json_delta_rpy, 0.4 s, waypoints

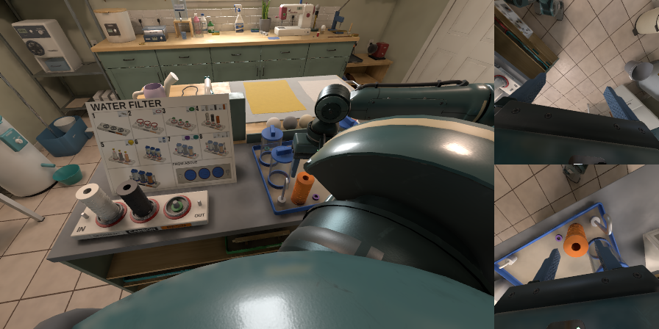R 211 -420 1016, 1 1 -100, 74 67 1, 66. L 330 419 1206, 0 0 -100, 0 100 0, 110. Base. Head -45 46. Camera 86 -57 1403, 49 -49 -72, -71 -71 0

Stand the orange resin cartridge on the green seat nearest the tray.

{"right": {"position": {"x": -0.3, "y": -1.6, "z": -34.0}, "rotation": {"roll": -0.8, "pitch": 0.4, "yaw": 0.0}}, "left": {"position": {"x": 0.2, "y": -0.2, "z": -0.2}}, "head": {"pan": 0.1, "tilt": 0.0}}
